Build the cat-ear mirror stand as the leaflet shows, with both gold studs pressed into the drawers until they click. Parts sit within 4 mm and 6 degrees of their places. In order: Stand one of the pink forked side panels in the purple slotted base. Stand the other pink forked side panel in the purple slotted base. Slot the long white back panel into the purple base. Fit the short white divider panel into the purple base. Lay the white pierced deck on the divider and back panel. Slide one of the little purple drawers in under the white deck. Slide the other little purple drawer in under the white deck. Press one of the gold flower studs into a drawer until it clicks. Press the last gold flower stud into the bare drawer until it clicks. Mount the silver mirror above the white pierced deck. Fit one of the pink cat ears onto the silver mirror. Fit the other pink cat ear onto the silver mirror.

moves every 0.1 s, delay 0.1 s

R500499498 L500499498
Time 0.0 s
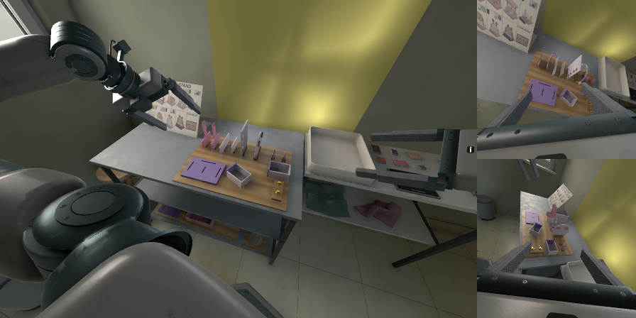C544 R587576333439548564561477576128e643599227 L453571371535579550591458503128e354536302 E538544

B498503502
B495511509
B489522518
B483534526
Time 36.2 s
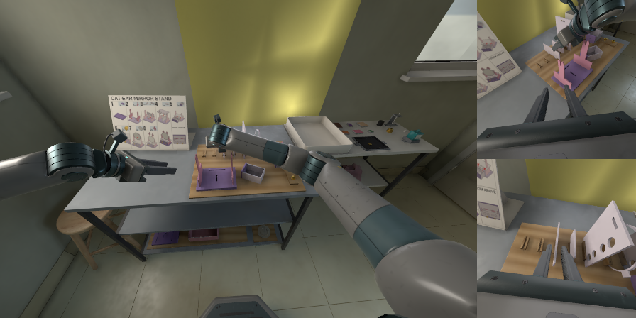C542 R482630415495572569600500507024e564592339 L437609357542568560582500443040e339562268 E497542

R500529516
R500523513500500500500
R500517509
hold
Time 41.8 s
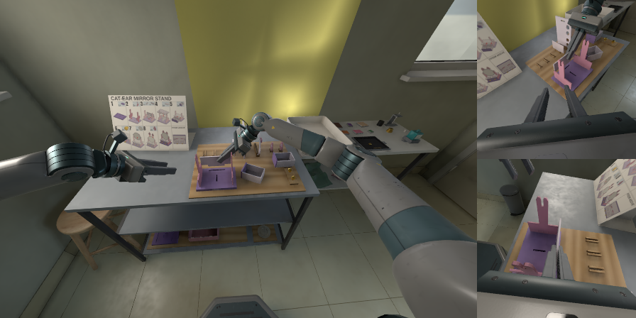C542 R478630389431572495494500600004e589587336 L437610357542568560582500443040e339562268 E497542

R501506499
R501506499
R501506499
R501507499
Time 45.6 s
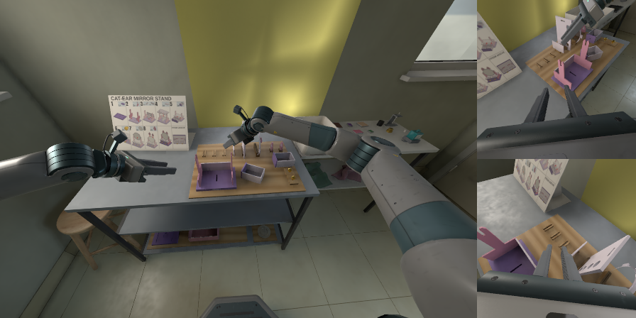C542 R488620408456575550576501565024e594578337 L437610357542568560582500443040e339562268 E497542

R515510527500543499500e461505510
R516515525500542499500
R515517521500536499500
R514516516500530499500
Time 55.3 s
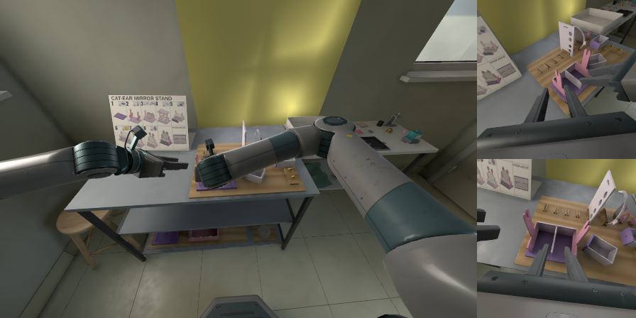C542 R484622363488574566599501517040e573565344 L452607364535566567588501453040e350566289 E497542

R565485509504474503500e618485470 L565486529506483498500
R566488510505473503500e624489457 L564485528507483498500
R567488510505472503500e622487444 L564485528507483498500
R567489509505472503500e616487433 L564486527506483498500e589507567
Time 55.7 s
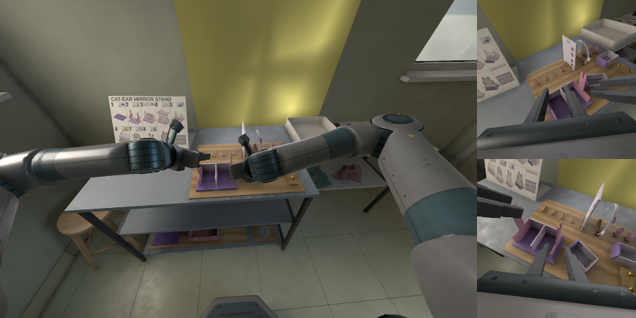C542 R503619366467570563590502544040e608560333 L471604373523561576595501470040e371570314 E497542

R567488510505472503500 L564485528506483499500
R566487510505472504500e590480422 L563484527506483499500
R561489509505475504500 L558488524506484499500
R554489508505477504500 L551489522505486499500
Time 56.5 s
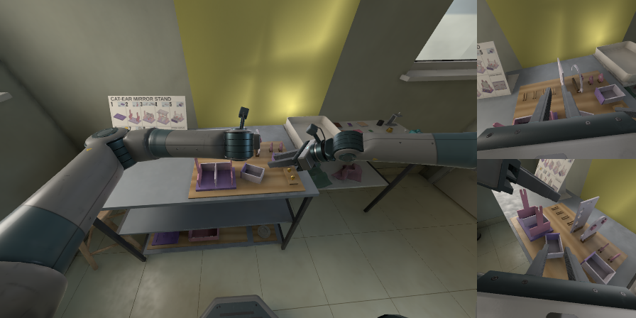C542 R537614371436563544557501582040e648547296 L504599391498552585600501502026e421571337 E497542

R518494504502493501500e505491490 L518531544502495499500
Re503497495 L507534541502497499500
R504498500501497500500 L501531534
R500498499 L499523523
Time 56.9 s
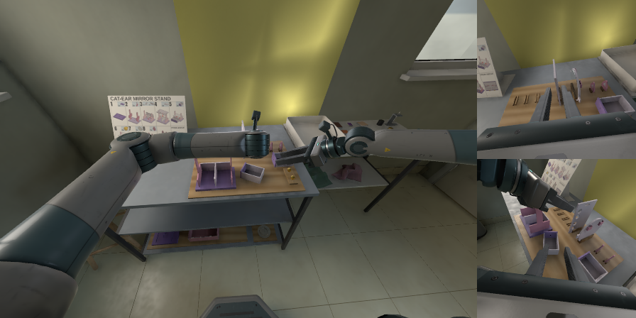C542 R542612372433562541552501585040e650545292 L509608404493551586600500508026e429576337 E497542

L498516515
R499499499500500500500
hold
hold
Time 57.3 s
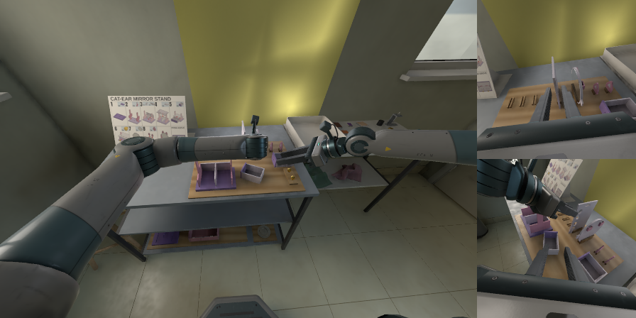C542 R542613372432561540552500586040e650545292 L509613408494550586600500507026e429578337 E497542

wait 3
R498499498 L499499499
R497499498 L498499499
R496499498 L497499499
hold
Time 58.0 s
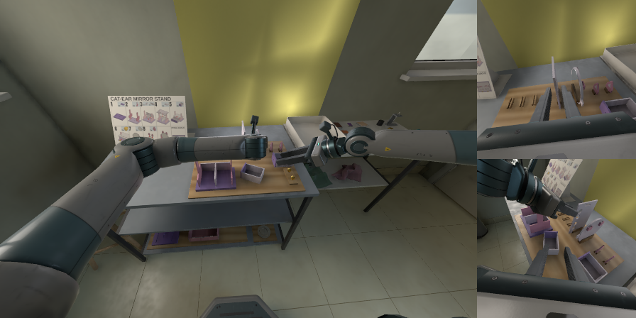C542 R542613372432561540552501586040e650545292 L509613408494550586600500507026e428578337 E497542

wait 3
L499498499
hold
hold
L499503507
L498508515
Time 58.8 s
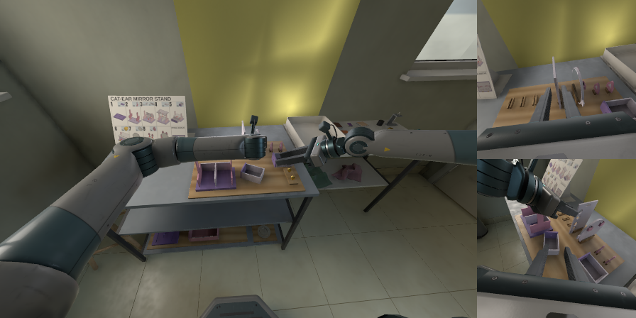C542 R542613372432561540552501586040e650545293 L508613408494550586600500507026e428578337 E497542

L498513524
L497516528
L497515526
L497512521
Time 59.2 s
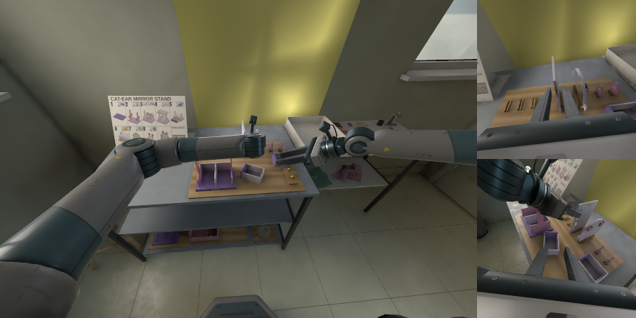C542 R542613372432561540552501586040e650545293 L508617415494550586600500507026e430580337 E497542

L498508515
L499505510
hold
L499501502
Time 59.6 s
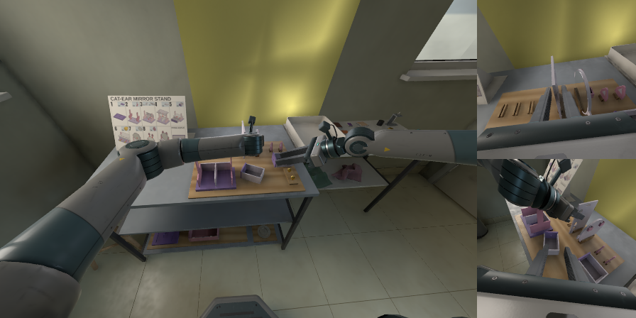C542 R542613372432561540552500586040e650545293 L508620420494550586600500507026e431581336 E497542

hold
hold
L499498499500500500474
L499498499
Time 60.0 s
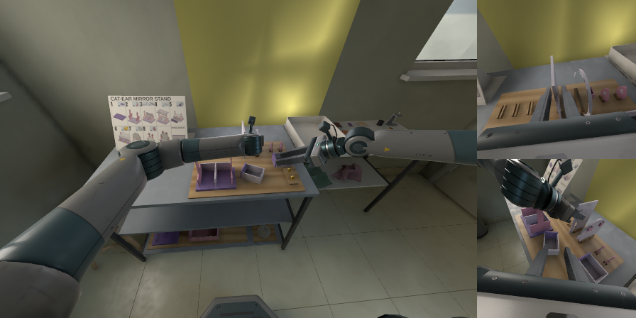C542 R542613372432561540552501586040e650545293 L508620421494550586600500507026e431581336 E497542

hold
hold
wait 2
L499486499
L499472498501501499500
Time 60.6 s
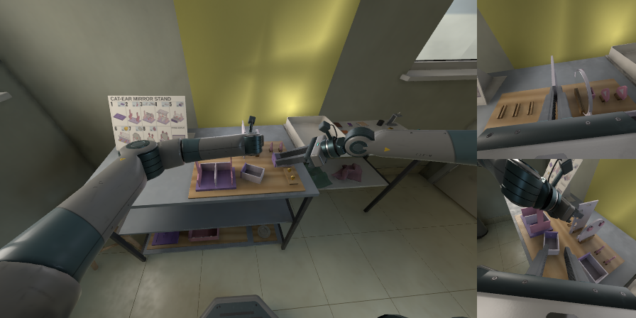C542 R542613372432561540552501586040e650545293 L508620421494551586600500507006e431580336 E497542

L494456492501501494500
L489448484501500487500
L479452473502500476500
L472463464502500468500
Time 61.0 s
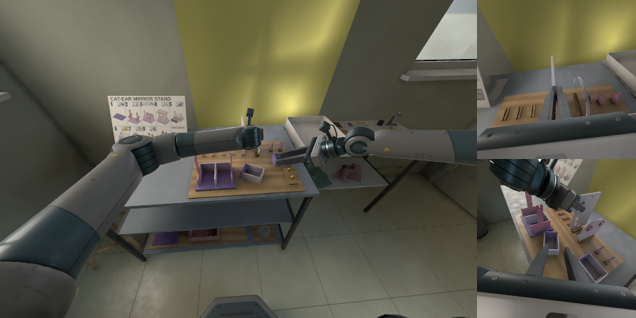C542 R542613372432561540552501586040e650545293 L506610419497550586600495506006e426576337 E497542

L466475457503500462500
L464481454504500460500
L464488453504499458500
L464492452504499458500
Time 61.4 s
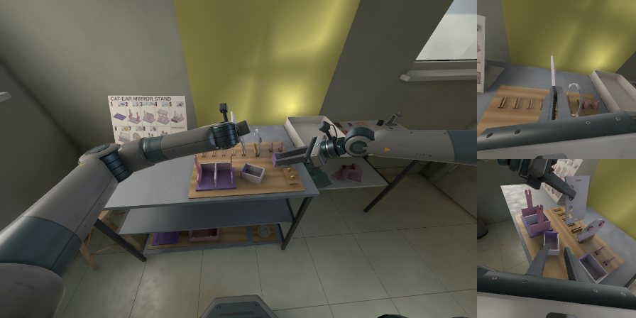C542 R542613372432561540552501586040e650545293 L496600406518545588589454506006e400586328 E497542

L463497452503500458500
L462502452503500458500
L461506452503500458500
L461508451504500458500
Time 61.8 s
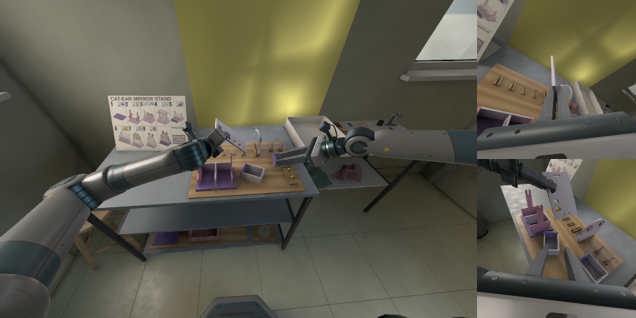C542 R542613372432561540552501586040e650545293 L485599392535531589559420505006e380603309 E497542

L461509452504500459500
L462510454504500460500e464549411
L468512460503500467500e474540420
L475514469503500474500e485533434
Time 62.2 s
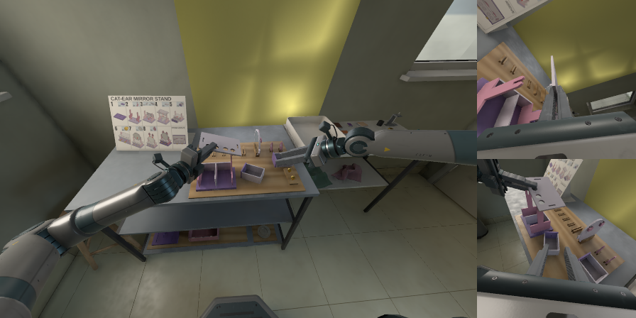C542 R542613372432561540552501586040e650545293 L473602378543510590519402502006e368619283 E497542

L484514480502500484500e494524454
L491513489
hold
L499504498
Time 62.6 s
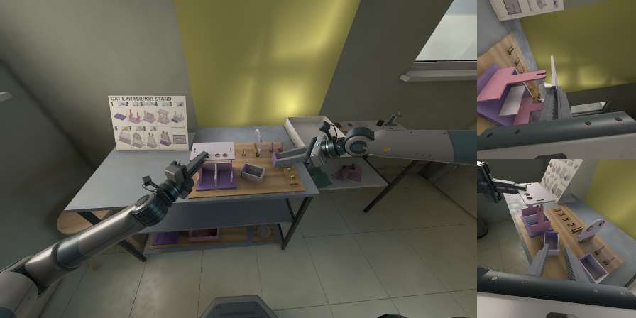C542 R542613372432561540552501586040e650545293 L468606371545501590501400500006e366625271 E497542

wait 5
L500499499
hold
hold
L500499499
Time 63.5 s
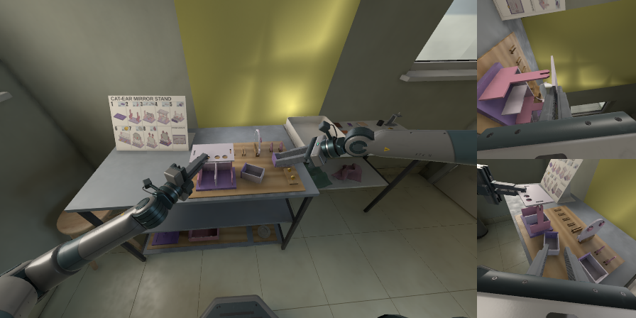C542 R542613372432561540552500586040e650545293 L468607371544500590501400500006e366626270 E497542

hold
hold
L500499499500500499500
L501500498
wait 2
L500500498
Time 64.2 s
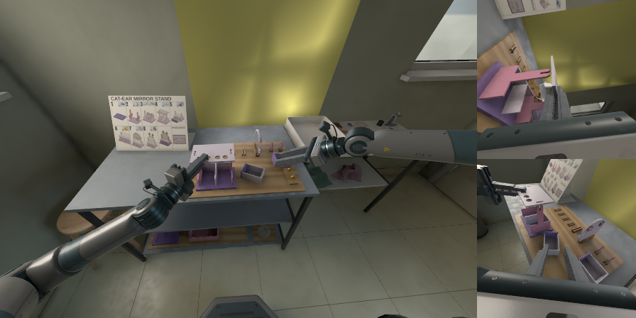C542 R542613372432561540552500586040e650545293 L468607371544500590500400500006e366626270 E497542

L500502498
L500504498
L500506499
L500506499
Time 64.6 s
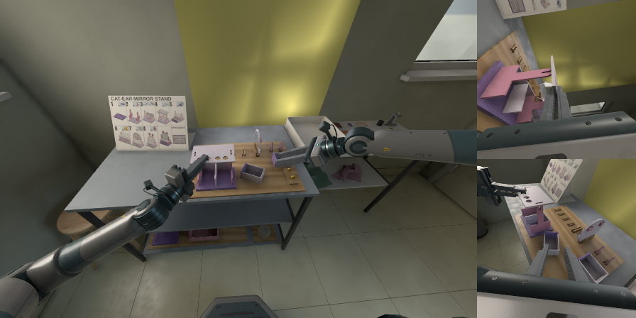C542 R542613372432561540552500586040e650545293 L469609371544500590500400500006e367627269 E497542

L500507499
L500505499501499500500
hold
L499501499
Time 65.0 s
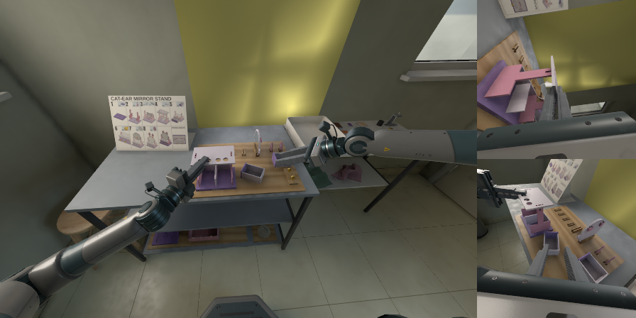C542 R542613372432561540552500586040e650545293 L469611371544500590500400500006e368629268 E497542

hold
hold
hold
L500509499
L500518499
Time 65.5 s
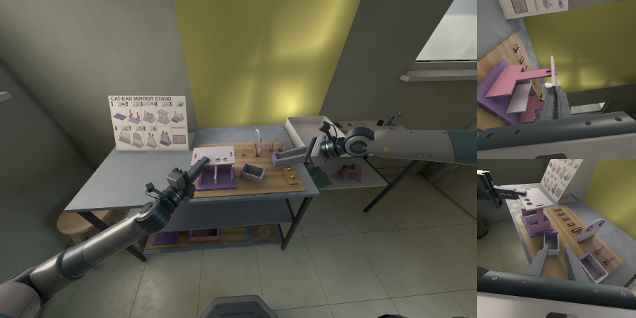C542 R542613372432561540552500586040e650545293 L469611371544500590500400500006e368629268 E497542

L500526499
L500529499
L500530499
L500531499
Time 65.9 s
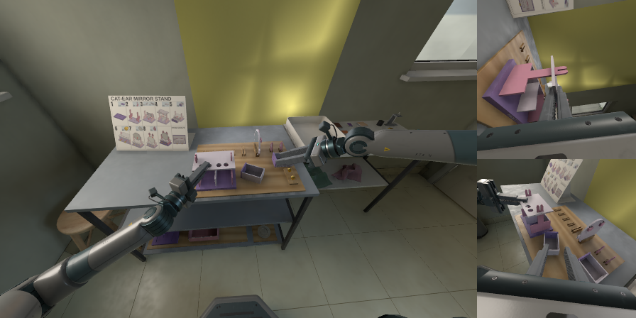C542 R542613372432561540552500586040e650545293 L469620371544500590500400500006e370634262 E497542

L500530499
L500528499
L499522499
L499516499
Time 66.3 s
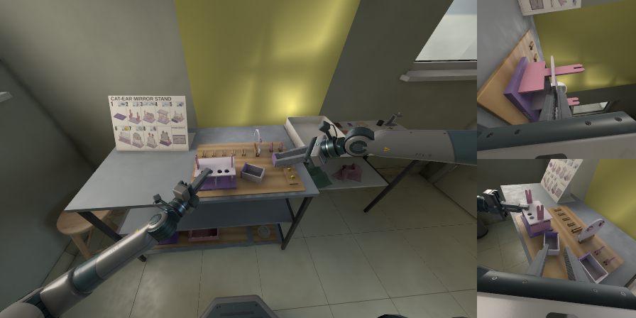C542 R542613372432561540552500586040e650545293 L469629371544500590500400500006e374638257 E497542

L499509499
hold
L500501499
hold
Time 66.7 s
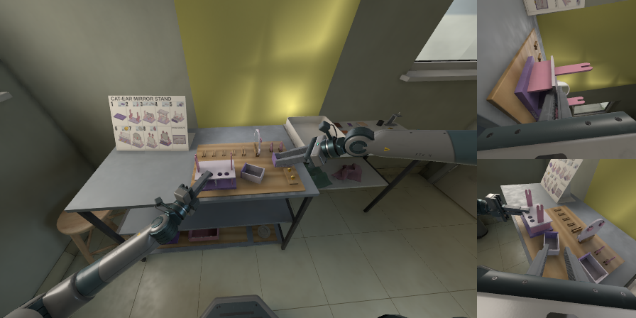C542 R542613372432561540552500586040e650545293 L469632371544500590500400500006e375640256 E497542

hold
L500499499500501499518
hold
L499499499
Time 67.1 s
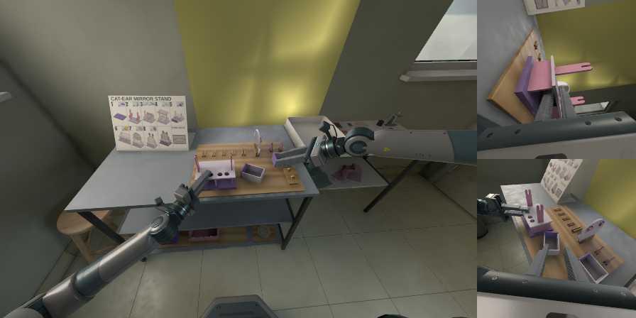C542 R542613372432561540552501586040e650545293 L469632371544500590500400500024e374639256 E497542

L499499499500500500500
hold
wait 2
R500500502496506500540 L494499488
R500502507490512500540 L488499475
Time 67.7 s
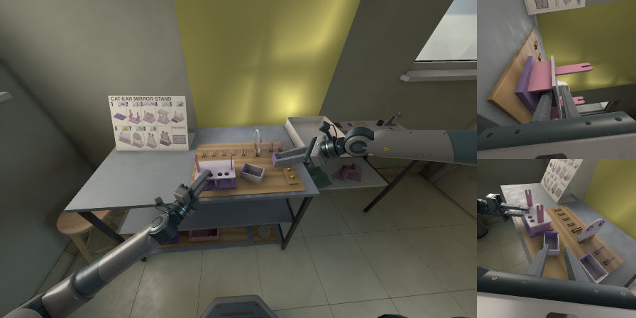C542 R542613372432561541552501586040e650545293 L469632371544500590500400500024e374639255 E497542

R500504512482521499536e486492519 L479499458
R501506516475529499500e482492525 L473498448501501503516
R502507520470536499500e474486532 L473493454502505512500
R503508522467540499500 L475487467504510522500
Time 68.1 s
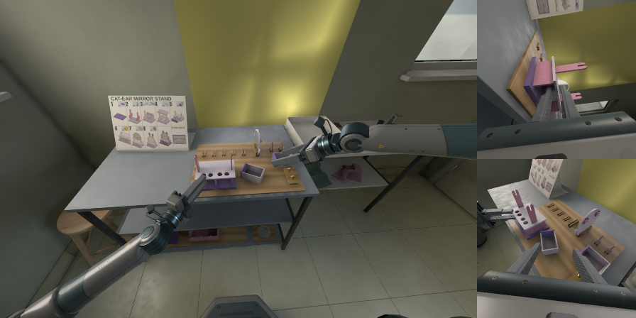C542 R542614376442570542569516570083e645542300 L462631359545501589501400500040e365634242 E497542

R503509523466542499500 L479484483505514530500
R503509522466543499500 L481483494505516535500
R503509522468545499500e456479539 L481482500505516537500e453413535
R503508521470547498500e453479538 L481481502506516538500e463417530
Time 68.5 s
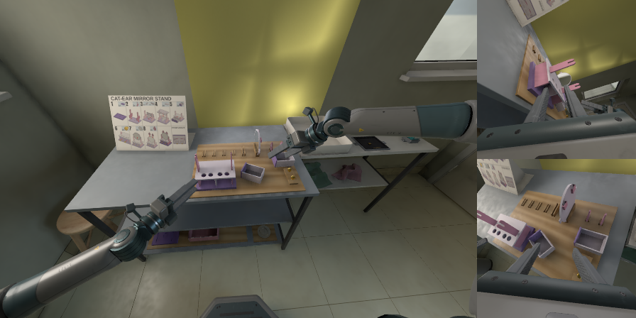C542 R544617384460585535591534524083e634536312 L456627353555512583532405492040e348609251 E497542

R504508521475548496500e451478536 L481482502506516537500e472425524
R504508521480549494500 L481482502506516536500e478431520
R505508521484550492500 L481482502505516536500e483438517
R505508521486551490500 L481482502505516536500e488447514
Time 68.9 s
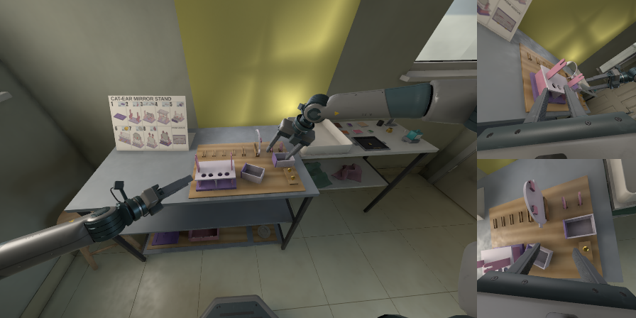C542 R545621391479594526590529466083e619529322 L450622354560530574563426478040e340587258 E497542

R504508521487551490500 L481482501505517537500e492455513
R504508521487552489500 L480482501505518538500e495461513
R504510520489551489500 L480481501505518538500e499465516
R503513518491549489500 L480481501505518538500e501469518
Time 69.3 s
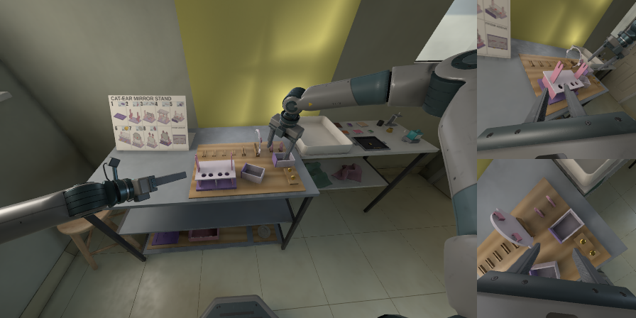C542 R546623398502599516559512420083e600527332 L444616356556549567582457462040e338574261 E497542

R503514515494543490500e449522524 L482482501504516534500e502474519
R502514511496534491500e460526519 L485485501504514529500
R502511508498524493500e471524514 L489489501503510522500
R502508505500516495500 L493492500502507515500
